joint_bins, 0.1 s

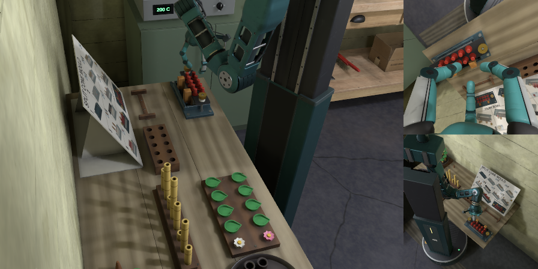R joints 95 8 116 -42 -110 -119, -10 -324 1000, -1 0 -100, 100 8 -1, 42, tips 0 -29 153, 26 15 153, -25 15 152. Torso joints 811. Base. Camera 910 544 1741, -57 -51 -64, -70 71 6

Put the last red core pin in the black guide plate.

done
